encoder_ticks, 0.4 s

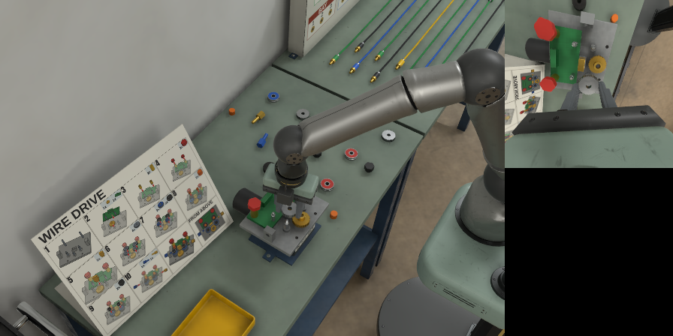R joints -48 23 -9 99 4 59 114, 420 332 167, 0 -1 -100, -97 -25 0, 36. Torso joints 482. Base. Camera 43 991 1249, 37 -51 -78, -82 -58 -1
1502,2306,1949,3180,2090,2714,3343,36,482,0,0,2048

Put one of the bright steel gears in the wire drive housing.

1500,2330,1956,3189,2098,2674,3342,26,482,0,0,2048
